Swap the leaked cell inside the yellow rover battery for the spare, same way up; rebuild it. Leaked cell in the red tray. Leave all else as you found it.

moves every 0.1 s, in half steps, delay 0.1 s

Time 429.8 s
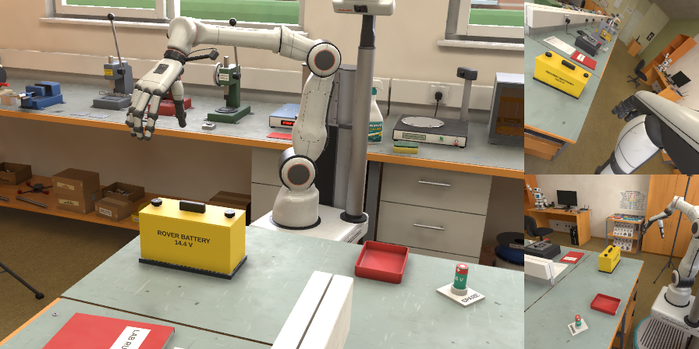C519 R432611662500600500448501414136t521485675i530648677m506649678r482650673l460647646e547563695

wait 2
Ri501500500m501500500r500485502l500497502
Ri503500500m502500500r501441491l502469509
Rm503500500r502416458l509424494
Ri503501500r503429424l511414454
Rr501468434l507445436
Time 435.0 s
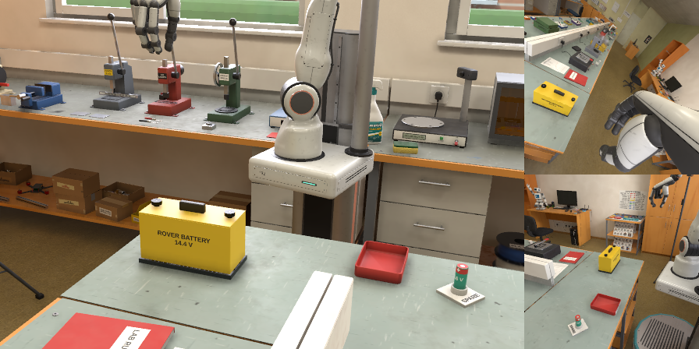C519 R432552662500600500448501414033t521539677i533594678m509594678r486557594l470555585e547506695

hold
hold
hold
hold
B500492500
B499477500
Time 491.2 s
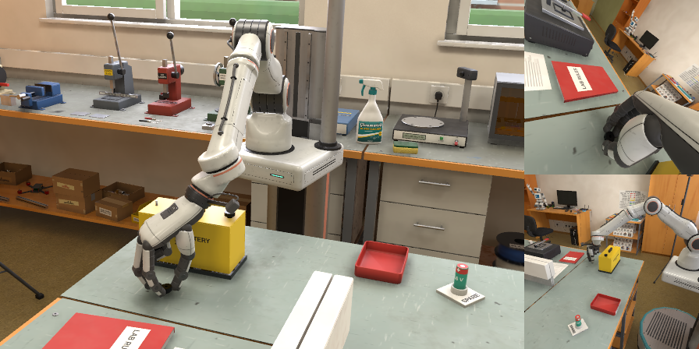C519 R451665534500600500407500462014t520550676i534585677m508586678r486561580l469559572e496544637

R501506503
R501504503
R499504502
R499506502
R499498502
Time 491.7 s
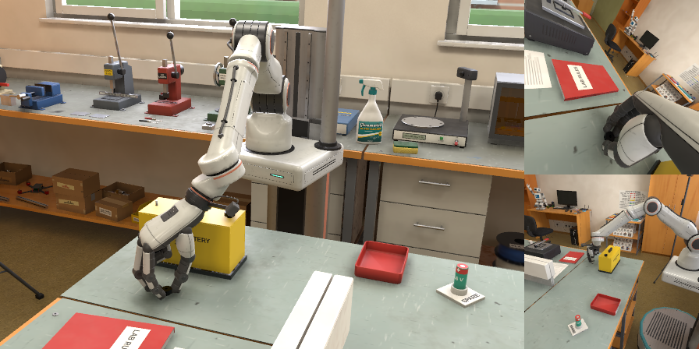C519 R451667534500600500407500462014t520549676i534584677m508586678r486561580l469559572e496545636

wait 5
Rt502512496m500493497
R501498503t501506499i499497499m500497499
Rt500499500i500501500m500500501
Rm500501500
Rt500499500i500502500m500502500
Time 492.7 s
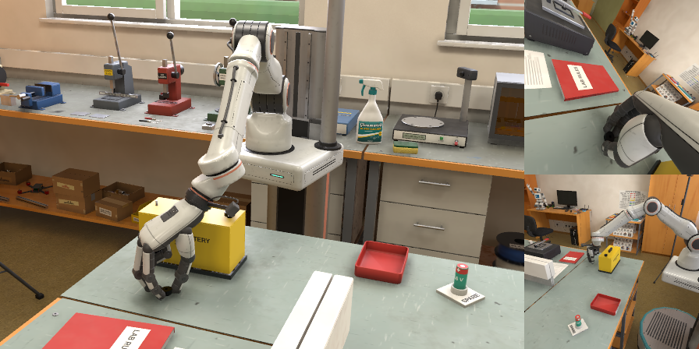C519 R451667534500600500407500462017t520547676i534586678m508586678r486561580l469559572e496545637

Rt500499500i500502500m500503500
Rt500497500i500503500m500504500
Rt501492500i500507500m500507500r500497504l500500504
Rt501491500i500506500m501507500r500497509l500499505
Rt502491500i500504500m501506500r500497509l501497508
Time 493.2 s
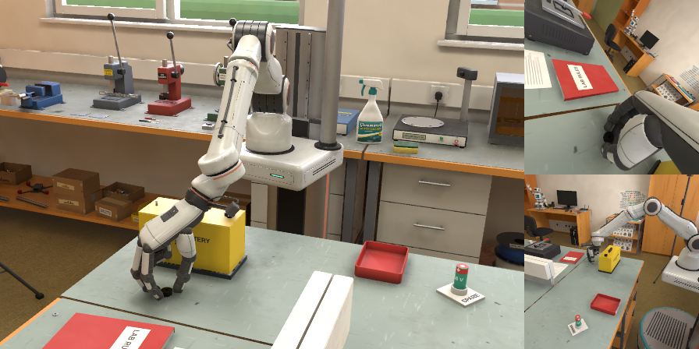C519 R451667534500600500407500462031t521541676i534593678m508593678r486558584l469559576e496545637

Rr500499503l501498505
R499496502t500500501r500500503
R499492502t500507500i500499500m500498500r500500504l501499504
R499486502t501514497i499496499m500494498r500501501l501500500
R499480502t501518495i499493498m500491497r500501496l501501497
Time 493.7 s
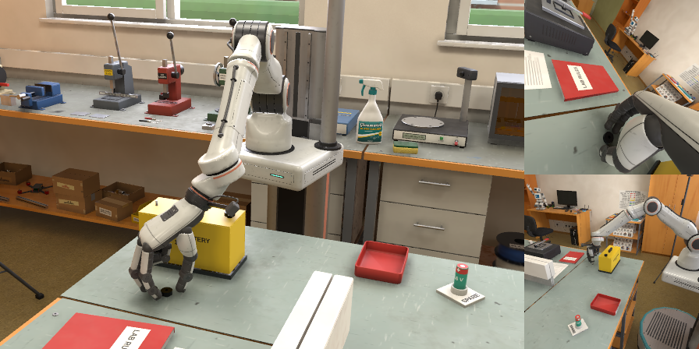C519 R451666534500600500407500462028t522543676i534592677m509594677r486557591l470556583e496545637

R500474504t499496501i500501501m500500501r500500503l500499502
R500470504t499490503r500500503
R499476502r500500503
Rr500500502
hold
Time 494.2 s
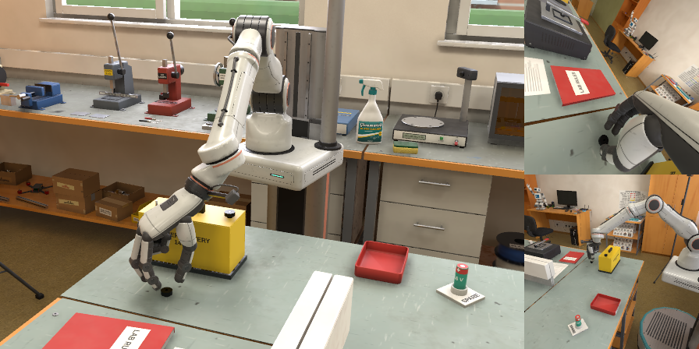C519 R451660534500600500407500462032t521540677i534593678m509594678r486557592l470555584e496542639

hold
R501494503
R503480507500504500500
R507460511500508500500
R515440518500516500500
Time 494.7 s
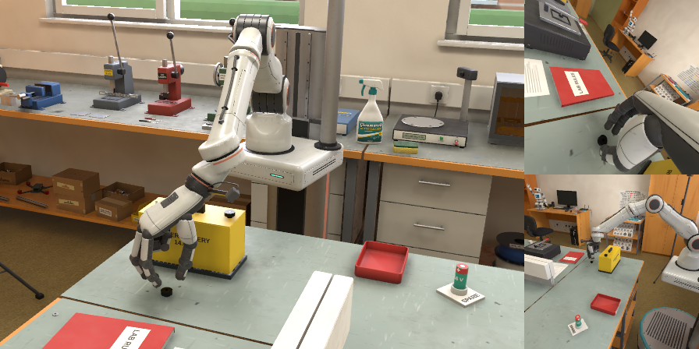C519 R452656535500600500406500465032t521540677i534593678m509594678r486557594l470555585e497540640

R521426524500524500500
R528414531502532501500
R536408538502540501500
R543404544503548499500
R545410550503552499500
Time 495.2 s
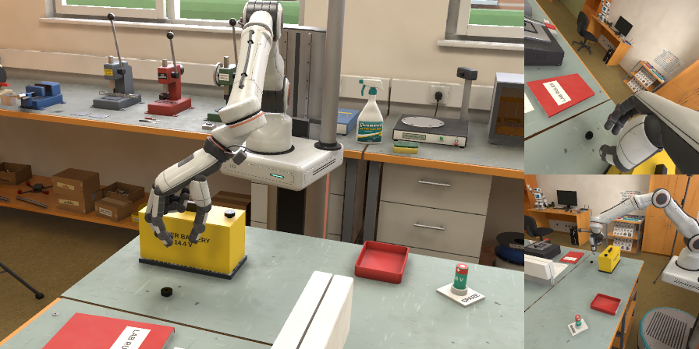C519 R461633543499600499400499498032t521540677i534593678m509594678r486557594l470555585e503532647

R554432558503562499500
R564458568504574498500
R571482572504582498500
R570494574505590499500
R552502557507594497500
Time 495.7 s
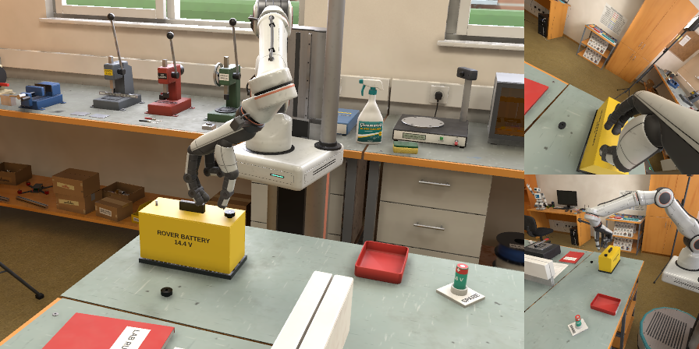C519 R478623560498600498423500564032t521540677i534593678m509594678r486557594l470555585e509533645

R531502535505596496500
R512502519505596496500
R505502512503594495500
R502504508502592497500
R500502507502586497500
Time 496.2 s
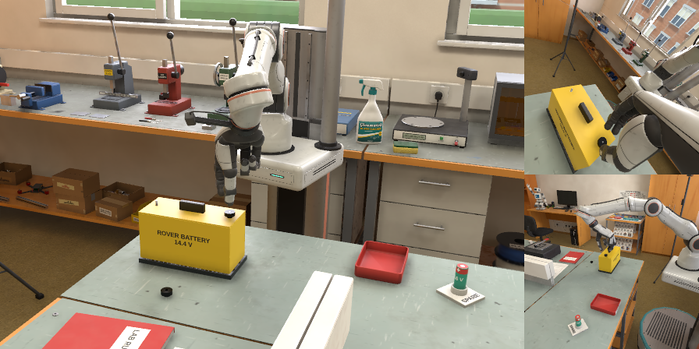C519 R483623565499600500501500600032t521540677i534593678m509594678r486557594l470555585e501548634

R500502507499576497500
R499500506499566497500
R500498504499554497500
R500498504499544497500
R500498504498532496500
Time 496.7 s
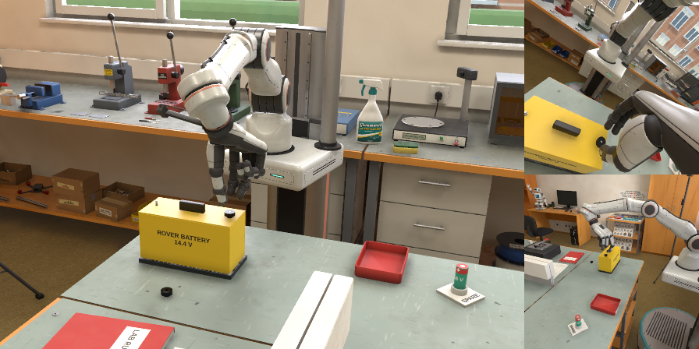C519 R484623566499600501556499583032t521540677i534593678m509594678r486557594l470555585e493549635

R498498503497522498500
R498498503498514499500
R498496503498508499500
R498498503498504499500
hold
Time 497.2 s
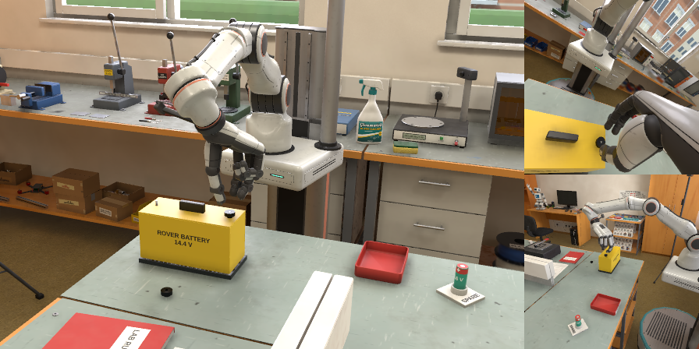C519 R484623566500600500566500575032t521540677i534593678m509594678r486557594l470555585e491546637

hold
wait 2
R499516502
R499532502500502500500
R499536502
R498526503
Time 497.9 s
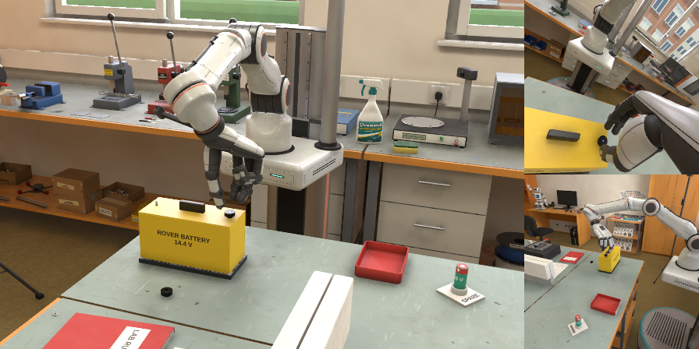C519 R484628566500600501567499574032t521540677i534593678m509594678r486557594l470555585e490548636

R500518504
R498512503
R499504502
hold
hold
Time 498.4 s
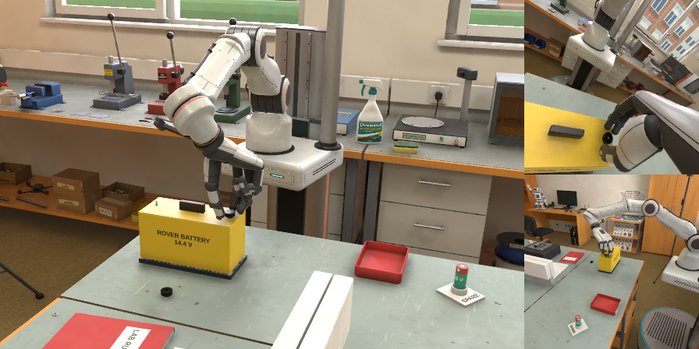C519 R483632566500600501567499574032t521540677i534593678m509594678r486557594l470555585e490548636

hold
R501500503
R501504503
R499506502
R498506503
R499498502
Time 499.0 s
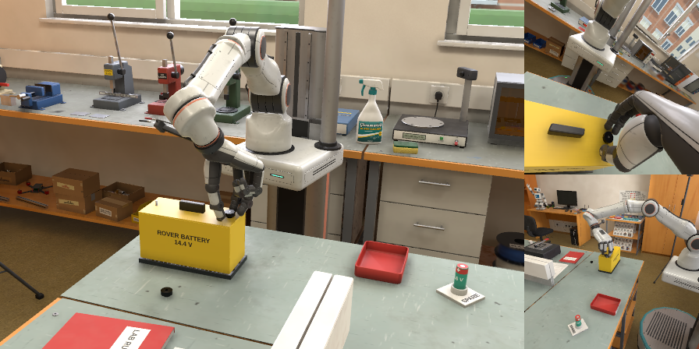C519 R484633566500600500567500574032t521540677i533593678m509594678r486557594l470555585e490548636

R500498504
hold
hold
R499498502
hold
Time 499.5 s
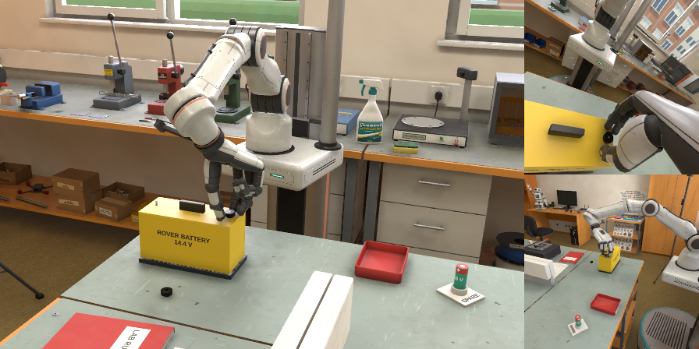C519 R484633566500600500567500574033t521539677i534593678m509594678r486557594l470555585e490548636

Rt500501500i500499500m500499500
Rt500506500i500494500m500495500
hold
Rt500505500i500494500m500495500
Rt500504500i500496500m500495500
Rt500501500i500498500m500499500
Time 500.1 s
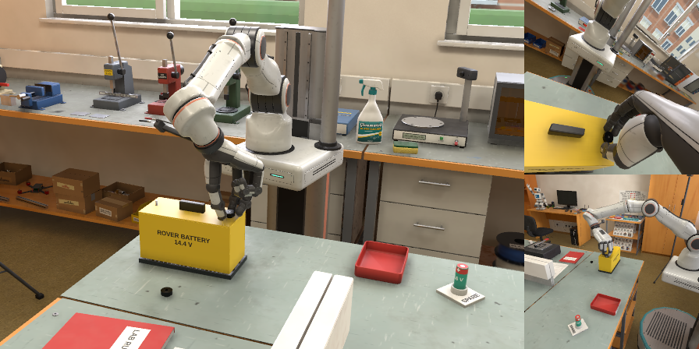C519 R483633566500600500567500574021t521545677i534587679m509588678r486557594l470555585e490548636

R498498503t501511497i499494498m500495498r500500498l501501498
Rt502519493i498489496m499492495r500500496l501501496
Rt502517494i498491496m500493496r500500496
Rt501513496i499492497m500494497r500500496l501501496
Rt502516495i498491497m500493497r500500496l501501496
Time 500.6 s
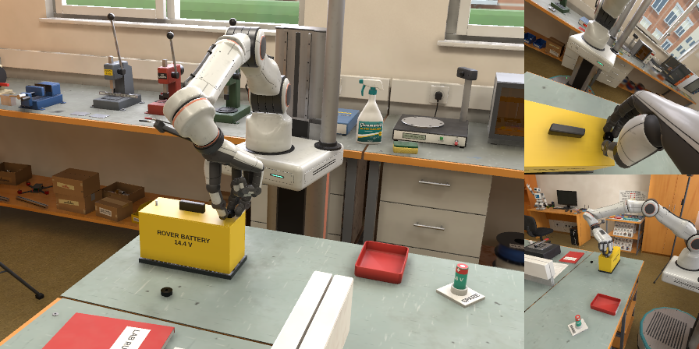C519 R483633566500600501567499575015t521549675i533585678m509585677r486557590l470556581e490548636

Rt502521493i498488496m499491496r500500496
Rr500501496l500501497
Rt503522492i498487496m500490496r499501496l500501497
Rt503521493r499501496l500501497
R500496504500494500500i498488496r499501496l500501497
